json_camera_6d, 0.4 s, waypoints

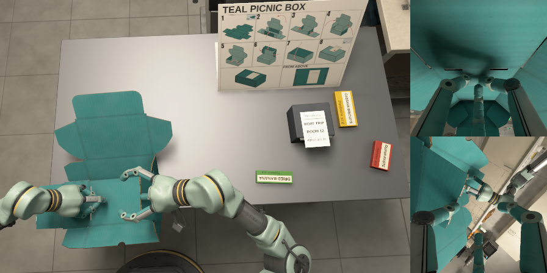R -185 150 796, -85 14 50, -52 -21 -83, 79, tips 0 -48 147, 41 24 147, -42 24 147. L -335 201 982, 47 18 86, -51 -74 44, 6, tips 0 9 143, 8 -5 144, -12 -7 146. Base. Camera 1016, 0 -25 -97
{"right": {"position": [-0.185, 0.150, 0.796], "rotation": [0.007, 0.968, -0.252, -0.520, -0.211, -0.827], "gripper": 0.079, "thumb": [0.000, -0.048, 0.147], "index": [0.041, 0.024, 0.147], "middle": [-0.042, 0.024, 0.147]}, "left": {"position": [-0.335, 0.201, 0.982], "rotation": [-0.719, 0.645, 0.260, -0.508, -0.743, 0.436], "gripper": 0.006, "thumb": [0.000, 0.009, 0.143], "index": [0.008, -0.005, 0.144], "middle": [-0.012, -0.007, 0.146]}, "base": [0.000, 0.000, 0.000]}

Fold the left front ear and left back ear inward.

{"right": {"position": [-0.191, 0.148, 0.788], "rotation": [0.007, 0.967, -0.253, -0.564, -0.205, -0.800], "gripper": 0.080, "thumb": [0.000, -0.048, 0.147], "index": [0.041, 0.024, 0.147], "middle": [-0.042, 0.024, 0.147]}, "left": {"position": [-0.335, 0.203, 0.988], "rotation": [-0.720, 0.646, 0.254, -0.509, -0.740, 0.439], "gripper": 0.014, "thumb": [0.000, 0.015, 0.146], "index": [0.013, -0.007, 0.146], "middle": [-0.013, -0.007, 0.146]}, "base": [0.000, 0.000, 0.000]}
